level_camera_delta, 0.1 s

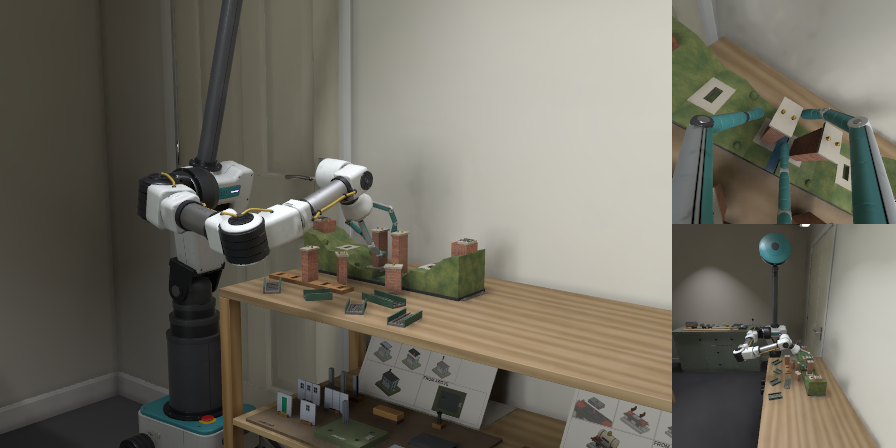R 122 490 2346, 44 70 56, 78 2 -62, 63, tips 0 -41 200, 31 19 199, -31 19 199. Camera 1390, 0 18 98, 100 0 0

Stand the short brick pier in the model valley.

R498497497500500500501t500502500i502501500m499500500
